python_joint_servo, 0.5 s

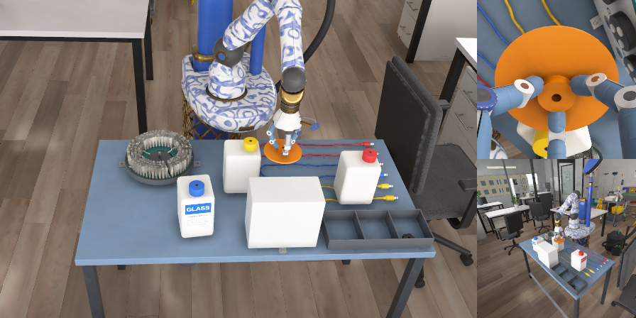R joints -47 29 -47 107 25 55 61, 487 81 230, 0 -1 -100, 32 -95 0, 29, tips 0 -22 146, 20 11 146, -20 12 147. Torso joints 528. Base. Camera 1729 -468 1272, -74 24 -63, 26 96 6
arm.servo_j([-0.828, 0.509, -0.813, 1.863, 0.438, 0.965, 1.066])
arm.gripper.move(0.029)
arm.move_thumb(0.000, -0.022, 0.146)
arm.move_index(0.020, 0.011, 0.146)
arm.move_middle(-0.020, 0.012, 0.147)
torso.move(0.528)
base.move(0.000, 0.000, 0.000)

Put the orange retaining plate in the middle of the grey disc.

arm.servo_j([-0.535, 0.488, -0.860, 1.916, 0.444, 0.946, 0.710])
arm.gripper.move(0.015)
arm.move_thumb(0.000, -0.013, 0.143)
arm.move_index(0.010, 0.005, 0.141)
arm.move_middle(-0.009, 0.005, 0.142)
